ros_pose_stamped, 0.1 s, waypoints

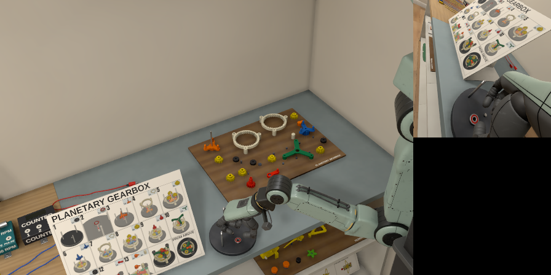R 306 395 43, 1 1 -100, 59 81 1, 19, tips 22 30 129, 23 82 131, 8 53 90, -13 49 80. Base. Camera -620 694 1271, 75 -18 -64, -30 -95 -8
pose: {position: {x: 0.3064, y: 0.3946, z: 0.0431}, orientation: {x: 0.312, y: 0.950, z: 0.006, w: 0.003}}
gripper: {position: 0.0185}
thumb: {thumb_x: 0.0218, thumb_y: 0.0299, thumb_z: 0.1286}
index: {index_x: 0.0230, index_y: 0.0824, index_z: 0.1306}
middle: {middle_x: 0.0083, middle_y: 0.0527, middle_z: 0.0899}
ring: {ring_x: -0.0135, ring_y: 0.0485, ring_z: 0.0797}
base: {forward: 0.0000, left: 0.0000, turn_left: 0.000}

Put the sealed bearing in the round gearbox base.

pose: {position: {x: 0.3051, y: 0.3947, z: 0.0414}, orientation: {x: 0.310, y: 0.951, z: 0.007, w: 0.004}}
gripper: {position: 0.0183}
thumb: {thumb_x: 0.0219, thumb_y: 0.0301, thumb_z: 0.1286}
index: {index_x: 0.0229, index_y: 0.0822, index_z: 0.1307}
middle: {middle_x: 0.0083, middle_y: 0.0527, middle_z: 0.0901}
ring: {ring_x: -0.0135, ring_y: 0.0487, ring_z: 0.0802}
